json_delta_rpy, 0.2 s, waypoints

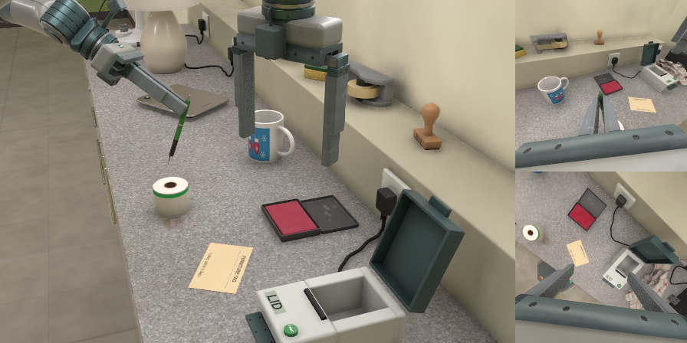R 471 -545 260, 0 0 -100, 0 -100 0, 128. L 588 -205 191, 36 -73 -58, -79 -57 22, 11. Camera -78 -963 575, 67 58 -46, 64 -76 -1

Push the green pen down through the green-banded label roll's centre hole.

{"right": {"position": {"x": 0.0, "y": -0.1, "z": 0.1}, "rotation": {"roll": -0.1, "pitch": -0.1, "yaw": 0.0}}, "left": {"position": {"x": -28.9, "y": -22.5, "z": -0.8}, "rotation": {"roll": 0.4, "pitch": -8.1, "yaw": -9.6}, "grip": 0.05}}
